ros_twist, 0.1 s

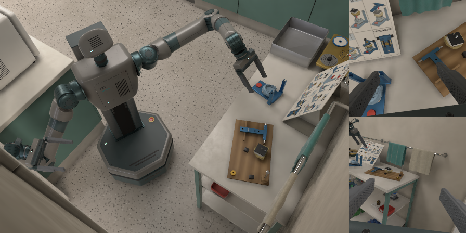R 392 -350 297, 56 82 -8, 83 -56 3, 128. L 513 648 256, 59 22 -77, 34 -94 -1, 112. Base. Camera 1214 -120 1551, -49 20 -85, 49 87 -8

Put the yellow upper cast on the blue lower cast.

right_twist: {linear: {x: 0.000, y: 0.000, z: 0.000}, angular: {x: 0.00, y: 0.00, z: 0.00}}
right_gripper: {position: 0.128}
left_twist: {linear: {x: 0.222, y: -0.174, z: -0.017}, angular: {x: -0.01, y: -0.02, z: 0.12}}
left_gripper: {position: 0.112}
cmd_vel: {linear: {x: 0.000, y: 0.000}, angular: {z: 0.00}}
